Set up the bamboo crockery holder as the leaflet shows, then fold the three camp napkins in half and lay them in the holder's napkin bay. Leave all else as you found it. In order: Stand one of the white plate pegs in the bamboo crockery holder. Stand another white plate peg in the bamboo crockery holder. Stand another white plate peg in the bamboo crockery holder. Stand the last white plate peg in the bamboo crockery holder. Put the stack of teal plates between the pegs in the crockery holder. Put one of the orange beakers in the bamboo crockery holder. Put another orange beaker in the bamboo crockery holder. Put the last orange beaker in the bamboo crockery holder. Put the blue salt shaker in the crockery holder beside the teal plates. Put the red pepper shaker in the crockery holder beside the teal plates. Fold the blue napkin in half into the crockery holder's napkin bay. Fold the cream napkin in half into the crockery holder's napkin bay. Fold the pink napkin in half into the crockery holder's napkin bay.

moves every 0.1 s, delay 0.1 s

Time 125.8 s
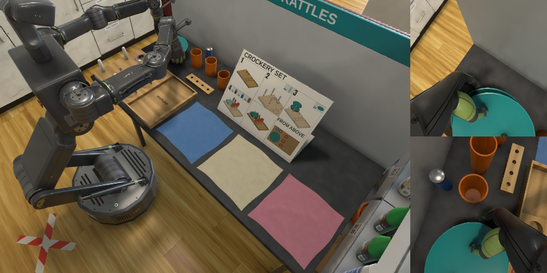C554 R465723548484575564544563436041t515519625i521576625m504575625r488574621l473576609e452670458 L452722574540575448524437426041t515481625i524425626m506427625r490460566l479461559e368675549

R499501499t500488499m500509500r500513499l501511499 L500501498t500510499m500487499
R500501498t501497500r500507499l500504499 L499500499t500502500m500492499
R500501497m500499500r499503499l500502499 L499500499
R500501498r499499501 L499500499
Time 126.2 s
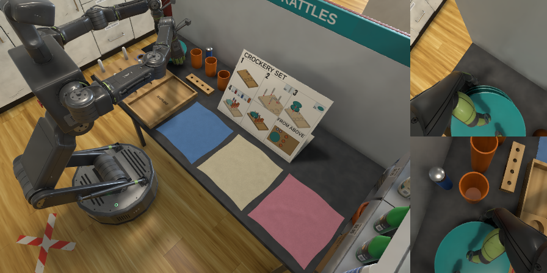C554 R464723548484575564543564436068t515505624i521587625m504588625r488591621l474587610e452670458 L453723574540575448524437426069t515494624i524412626m506409624r490460567l479461559e368676549

R500501498t500501500r499497501l499503499 L499501498i500501500m500501500
R500501498 L499501498m500503501
R500501498 L499500499m500504501
L499500499i500502500
